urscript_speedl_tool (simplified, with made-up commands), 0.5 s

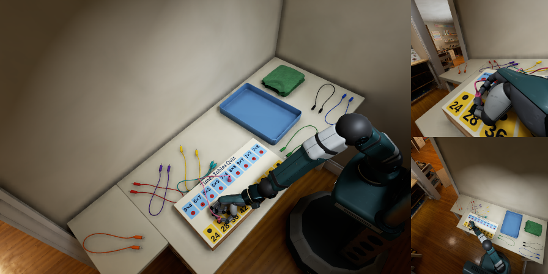R -30 1030 373, -46 60 -65, -84 -6 54, 2, tips 19 36 107, 18 59 108, 7 46 62. Base. Camera 1098, -6 79 61, 100 8 0

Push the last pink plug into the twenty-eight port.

speedl(in_tool([-0.021, -0.002, 0.014, 0.00, 0.00, 0.00]), a=5)
rq_move(255)
set_thumb([0.002, 0.011, -0.008])
set_index([0.002, -0.010, -0.009])
set_middle([0.000, 0.000, 0.000])
set_base([0.000, 0.000, 0.000])
